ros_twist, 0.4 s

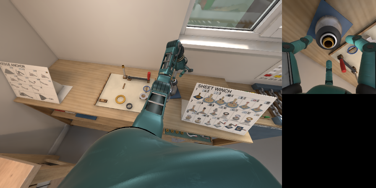R 501 -433 189, 0 0 -100, 21 98 1, 91, tips 0 -54 153, 47 27 152, -47 27 152. Base. Camera 97 -24 704, 53 -19 -83, -33 -94 0

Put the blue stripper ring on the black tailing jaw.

twist: {linear: {x: 0.079, y: 0.122, z: 0.025}, angular: {x: -0.01, y: -0.02, z: 0.48}}
gripper: {position: 0.079}
thumb: {thumb_x: 0.000, thumb_y: 0.008, thumb_z: 0.000}
index: {index_x: -0.008, index_y: -0.005, index_z: 0.000}
middle: {middle_x: 0.006, middle_y: -0.005, middle_z: 0.000}
cmd_vel: {linear: {x: 0.000, y: 0.000}, angular: {z: 0.000}}
